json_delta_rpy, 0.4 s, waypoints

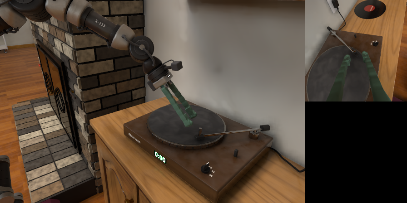R 711 -417 159, 34 -54 -77, -84 -54 0, 40. Camera 283 -833 511, 51 74 -45, 82 -57 0

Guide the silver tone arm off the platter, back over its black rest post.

{"arm": {"position": {"x": 3.7, "y": -5.2, "z": -6.3}, "grip": 0.39}}
